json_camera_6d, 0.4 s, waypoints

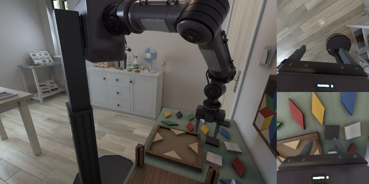R 315 188 626, -1 94 34, 87 18 -47, 67. L -149 -230 1215, -1 94 34, 54 29 -79, 110. Base. Camera 442, 1 -94 -34
{"right": {"position": [0.315, 0.188, 0.626], "rotation": [0.501, -0.289, 0.816, 0.865, 0.179, -0.469], "gripper": 0.067}, "left": {"position": [-0.149, -0.230, 1.215], "rotation": [0.839, -0.179, 0.514, 0.544, 0.287, -0.788], "gripper": 0.110}, "base": [0.000, 0.000, 0.000]}

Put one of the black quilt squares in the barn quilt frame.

{"right": {"position": [0.353, 0.196, 0.623], "rotation": [0.567, -0.278, 0.775, 0.823, 0.204, -0.530], "gripper": 0.067}, "left": {"position": [-0.149, -0.230, 1.215], "rotation": [0.839, -0.180, 0.514, 0.544, 0.287, -0.788], "gripper": 0.110}, "base": [0.000, 0.000, 0.000]}
